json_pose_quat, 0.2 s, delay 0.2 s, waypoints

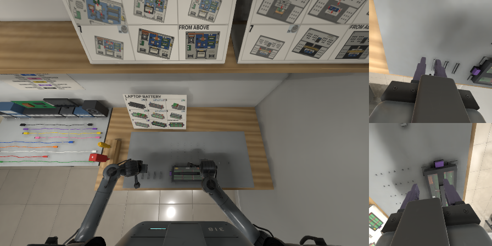R 231 -114 87, 0 0 -100, -100 -1 0, 63. L 227 272 75, 0 0 -100, 1 -100 0, 25. Base. Head 0 69. Camera 216 0 947, 36 0 -93, 0 -100 0
{"right": {"position": [0.231, -0.114, 0.087], "rotation": [0.000, -0.710, 0.705, 0.002], "gripper": 0.063}, "left": {"position": [0.227, 0.272, 0.075], "rotation": [0.000, 1.000, 0.005, 0.001], "gripper": 0.025}, "base": [0.000, 0.000, 0.000], "head": [0.002, 1.200]}

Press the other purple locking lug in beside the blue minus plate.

{"right": {"position": [0.243, -0.163, 0.086], "rotation": [-0.002, -0.710, 0.705, 0.001]}, "left": {"position": [0.228, 0.273, 0.075]}, "head": [0.000, 1.200]}
